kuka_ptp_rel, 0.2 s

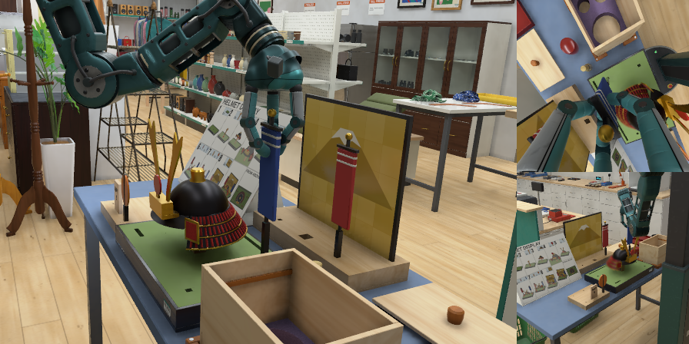R joints 32 13 114 -25 -86 -161, 401 -278 1036, -3 -17 -99, -50 86 -13, 2, tips 0 -6 151, 13 8 152, -6 3 151. Torso joints 813. Base. Camera -27 -951 1208, 49 83 -26, 86 -50 5

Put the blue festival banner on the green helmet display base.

PTP_REL {A1 -0.14, A2 -0.12, A3 -1.39, A4 -0.51, A5 0.70, A6 0.85}
GRIP(23.8)
